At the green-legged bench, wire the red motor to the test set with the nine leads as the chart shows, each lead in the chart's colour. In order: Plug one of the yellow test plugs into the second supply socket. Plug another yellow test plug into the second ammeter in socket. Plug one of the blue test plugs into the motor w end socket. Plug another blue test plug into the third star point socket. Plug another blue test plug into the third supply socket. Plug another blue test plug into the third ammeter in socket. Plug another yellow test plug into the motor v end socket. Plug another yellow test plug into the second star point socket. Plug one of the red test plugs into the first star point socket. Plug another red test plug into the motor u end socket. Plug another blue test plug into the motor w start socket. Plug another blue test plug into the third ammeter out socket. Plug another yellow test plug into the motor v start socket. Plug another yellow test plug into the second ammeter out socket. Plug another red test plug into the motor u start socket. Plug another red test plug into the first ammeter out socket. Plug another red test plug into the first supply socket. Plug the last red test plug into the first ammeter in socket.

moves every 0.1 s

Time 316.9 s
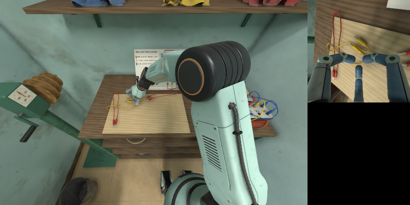C553 R465636361452587513584550479020t500483633i515509633m485509633e528529292

R501513501
R501504500
hold
R500500500
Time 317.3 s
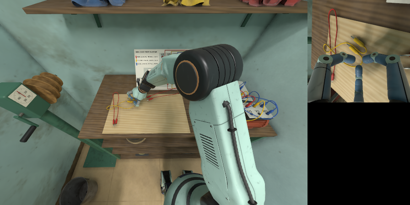C553 R465640361451586513583551478020t500483633i515509633m485509633e528530293

hold
R498502501
R496504501
R496504500
R496504500499501501500
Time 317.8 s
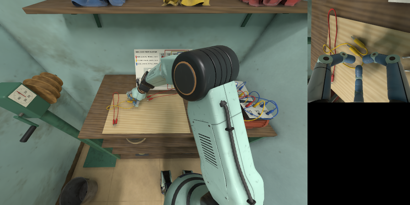C553 R464641361451586513583551478020t500483633i515509633m485509633e527531294

R496504501
R497504501
R497504500
R496504500
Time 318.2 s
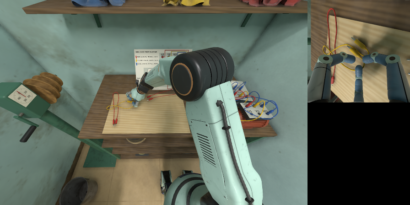C553 R462643361450586513583551477020t500483633i515509633m485509633e526533295

R496504501
R496504501
R497505501
R498505501
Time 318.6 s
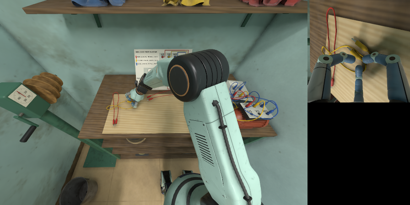C553 R461645362450586513583551477020t500483633i515509633m485509633e524534296

R498505500500501500500
R498505500
R499506500
R500506500
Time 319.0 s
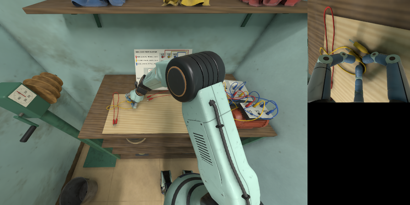C553 R460647362450586513582551476020t500483633i515509633m485509633e524536297

R500506500
R500499500
hold
hold
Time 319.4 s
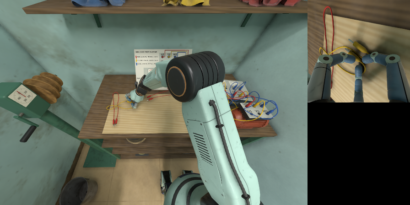C553 R460647362451586513582551476019t500483633i515509632m485509632e524536297

hold
hold
hold
R495500502m500500501
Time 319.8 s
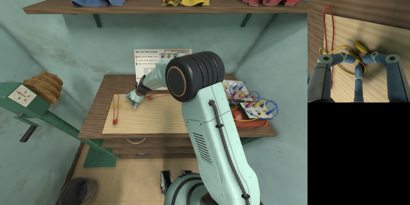C553 R460647362450586513582551476019t500483633i515509632m485509632e524536297

R490499503
R488500503
R489500503
R494502502m500500499
